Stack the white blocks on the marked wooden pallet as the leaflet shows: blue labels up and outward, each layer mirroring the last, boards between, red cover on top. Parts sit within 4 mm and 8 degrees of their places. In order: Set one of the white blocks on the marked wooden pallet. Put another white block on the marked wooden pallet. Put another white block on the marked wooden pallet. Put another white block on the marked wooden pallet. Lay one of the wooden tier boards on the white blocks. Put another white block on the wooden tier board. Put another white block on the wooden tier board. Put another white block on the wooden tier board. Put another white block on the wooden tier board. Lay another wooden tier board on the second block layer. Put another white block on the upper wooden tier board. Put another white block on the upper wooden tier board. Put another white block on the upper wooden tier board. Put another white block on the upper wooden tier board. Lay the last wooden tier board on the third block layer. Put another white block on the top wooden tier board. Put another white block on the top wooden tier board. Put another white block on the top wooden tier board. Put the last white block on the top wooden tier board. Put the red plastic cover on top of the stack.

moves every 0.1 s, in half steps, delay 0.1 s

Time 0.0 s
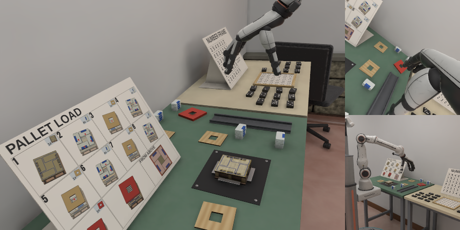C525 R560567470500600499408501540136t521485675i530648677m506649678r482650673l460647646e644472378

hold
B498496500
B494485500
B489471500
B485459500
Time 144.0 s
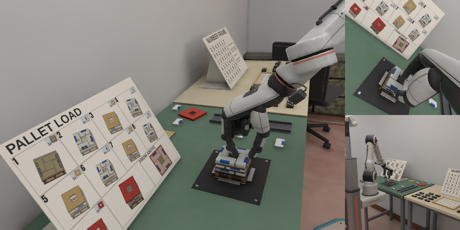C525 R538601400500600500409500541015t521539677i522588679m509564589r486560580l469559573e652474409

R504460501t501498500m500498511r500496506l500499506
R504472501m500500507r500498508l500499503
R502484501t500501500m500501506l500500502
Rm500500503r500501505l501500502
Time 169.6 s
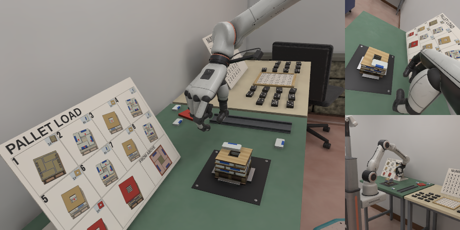C525 R520600438505600494425500434023t523535654i524598656m509561605r486558593l470555583e624489434

R465512624505546504500
R467514620506546502500r500500501
R467516620506546502500
R466516617505544504500
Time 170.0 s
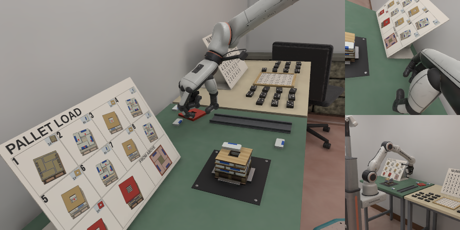C525 R512603465503600494406501465024t523535654i524598656m509562605r486557594l469555585e621494442

R467518613505544504500
R468520610508542503500
R467520607508542503500
R468520603508540503500
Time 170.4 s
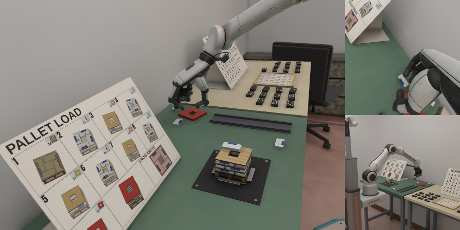C525 R504608489501600496400501496024t523535654i524598656m509562606r486557594l469556585e616502450

R470522598506538502500
R470524593506536502500
R472524588506534502500
R477522577506530502500
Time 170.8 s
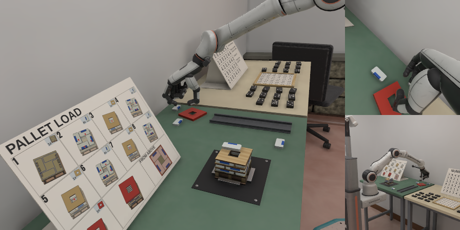C525 R497613511501600497403502525024t523535654i524598656m509562606r486557594l469556585e610514456

R480520563506526502500
R483516549506520502500
R489512532506512502500
R493510519504508501500
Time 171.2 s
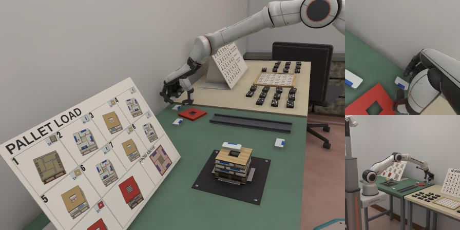C525 R492617524500600498409501542024t523535654i524598656m509562606r486557594l469556585e606523460

R497504508504504501500
R500500500
hold
hold
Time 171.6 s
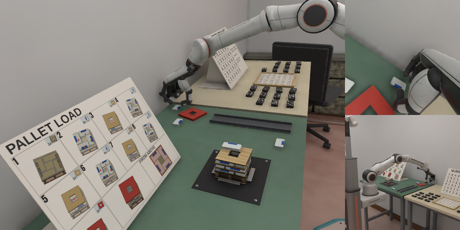C525 R492618526500600500410500544024t523535654i524598656m509562606r486557594l469556585e606524460

hold
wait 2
R501496496
hold
hold
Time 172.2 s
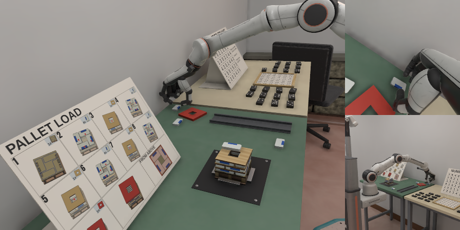C525 R492618526500600500410500544024t523535654i524598656m509562606r486557594l469556585e606524460

hold
R500510500500496500500t500503500i500497500
R498522499500492500500t501505500i501495500
R500524500
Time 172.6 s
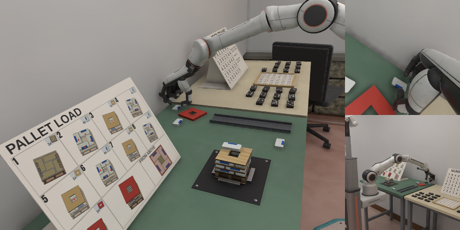C525 R491622526500600500409500541019t524538654i524595656m509562606r486557594l469556585e605526460

R502516501500496500500i501495500
R502508501t500502500i500495500
R500506500i500495500
Rt500502500i500495500
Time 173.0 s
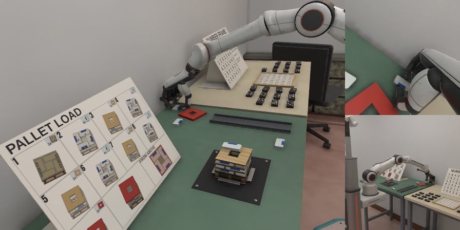C525 R491623526500600500408500539014t524541654i525590656m509562605r486557594l469556585e605528461

Rt500503500i500496500
Rt500503500i500496500
Rt500504500i500496500
Rt500500499i500499500r500500499
R505500498t500502499i500497499m500500497r500500497l501500497
R505490498t501504498i501495498m500499495r500500496l501501496
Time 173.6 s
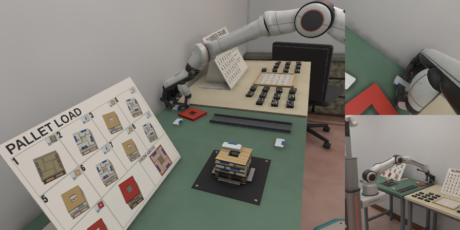C525 R491623526500600500408500540010t524543654i525587656m509562605r486557594l469556585e605528461

R503476497r500500496
R505462487500504500500t501507498i501495498m500500495r500500496l501501496
R509456474500510500500i501495498m500500495r500500496
R515454457500514500500r500500496l501501497
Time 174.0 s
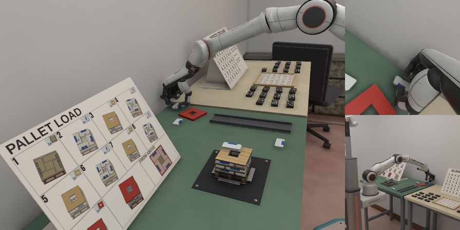C525 R492618524500600500409500542008t525544654i525586656m509561599r486557588l470557580e607521458

R517454445501518498500m500500496r500501496l500501497
R519458441501520498500m500500496r500501496l500501497
R519464439499520497500
R519468439499520497500m500501496r499501496l500501497
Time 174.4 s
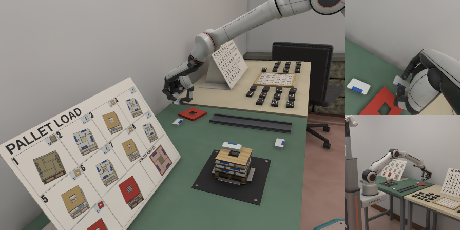C525 R495609513499600500416499554008t525544654i526586656m509561594r486558584l470558576e611507449

R519470439501520498500
R520472437501520498500
R521472433499522497500m500502498r500502498l500501499
R523472428499524497500
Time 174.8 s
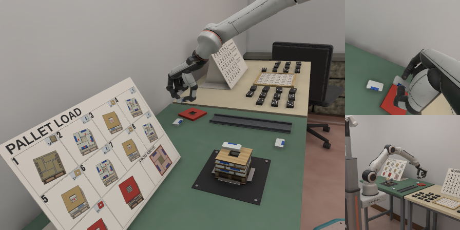C525 R500603499499600500426499567009t525544654i526586656m509562590r486559580l469559573e616497439

R524474424499526496500
R528474414499528496500
R530476407499530497500
R534476397499534497500
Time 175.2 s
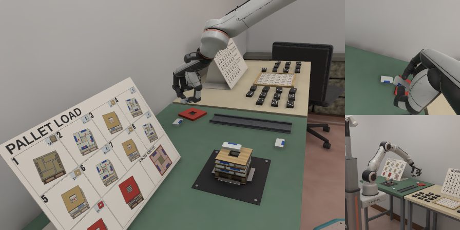C525 R506597479498600500444499583009t525544654i526586656m509564589r486560579l469560573e621490429

R536478392499538496500
R536482385499538496500
R536488385499538496500
R536490385498540495500
